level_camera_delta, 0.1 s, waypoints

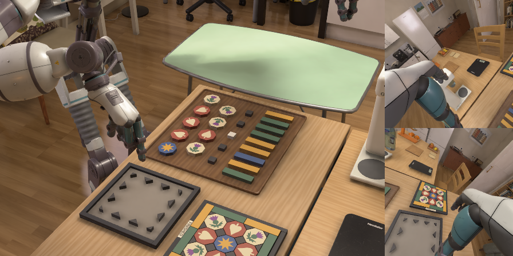R -187 876 1121, 0 100 0, 66 0 -75, 82, tips 21 -13 152, 21 125 154, 8 55 93. L 370 636 1437, 0 100 0, -65 0 76, 119, tips 22 14 152, 30 -130 154, 6 -130 154. Camera 1135, -1 59 80, 100 1 0

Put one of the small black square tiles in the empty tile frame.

R540520550500476500476t500516501i500481501m500500501 L500499500
